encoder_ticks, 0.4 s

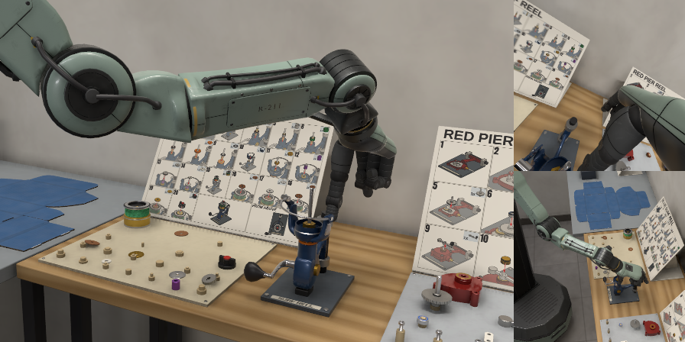R joints -5 37 61 28 -65 -35, 785 180 157, 2 14 -99, 79 61 10, 81, tips 20 -13 147, 20 122 149, 7 52 89, -13 49 79. Torso joints 730. Base. Camera 360 -660 440, 28 93 -25, 96 -28 5
1986,2470,2747,2366,1305,1655,81,20,-13,147,20,122,149,7,52,89,-13,49,79,730,0,0,2048

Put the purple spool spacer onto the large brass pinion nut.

1999,2436,2809,2367,1275,1656,81,20,-13,147,20,124,149,7,52,89,-13,49,79,730,0,0,2048
